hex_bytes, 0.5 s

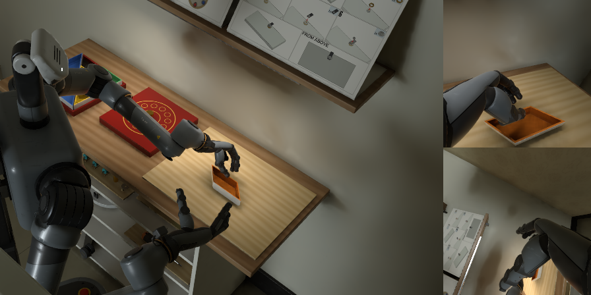R 74 993 835, 11 -13 99, 95 31 -7, 96, tips 17 -13 122, 29 106 123, 6 107 125, -18 107 121. L 186 1326 1259, 42 83 -36, -64 -1 -77, 20, tips 16 -28 123, 25 -65 124, 6 -65 124, -13 -40 66. Base. Camera 1399, 8 69 71, 99 -12 0

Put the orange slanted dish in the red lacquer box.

8008008008008008000008008008008008008008008008008008008007AA7FB883800800800CA0800800800800800800800800800800800800800800800
